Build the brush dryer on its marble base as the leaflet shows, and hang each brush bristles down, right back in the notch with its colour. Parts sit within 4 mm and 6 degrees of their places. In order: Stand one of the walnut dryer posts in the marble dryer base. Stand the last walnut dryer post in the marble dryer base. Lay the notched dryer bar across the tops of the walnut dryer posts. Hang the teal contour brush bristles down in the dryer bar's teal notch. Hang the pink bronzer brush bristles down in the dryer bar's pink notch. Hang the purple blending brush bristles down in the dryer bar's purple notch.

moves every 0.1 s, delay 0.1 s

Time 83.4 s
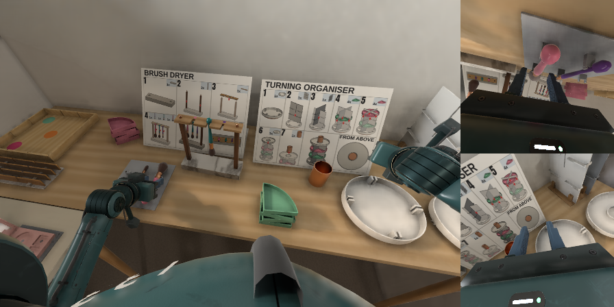C546 R604593337547558567582500443037e624573242 L435637352513563577401500517042e422612236 E510546

L501507503
hold
hold
L499500500500500500460
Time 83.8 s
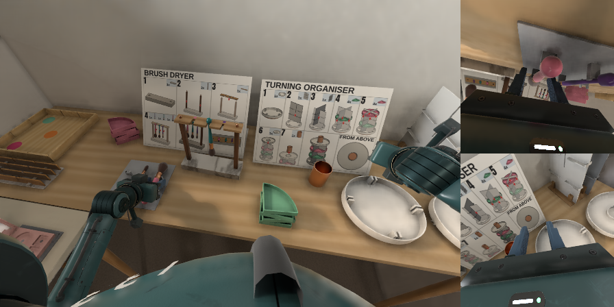C546 R604593337547558567582500443037e624573242 L436639354513563577401500517042e422613236 E510546

L499500500499500500460
L500500500499500500461
hold
hold
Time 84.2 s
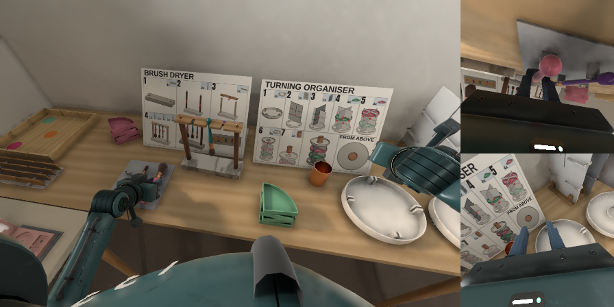C546 R604593337547558567582500443037e624573242 L435639354513563576401500516017e422613236 E510546

L501500500
L501499500
L500492496
L499484493
L498481491
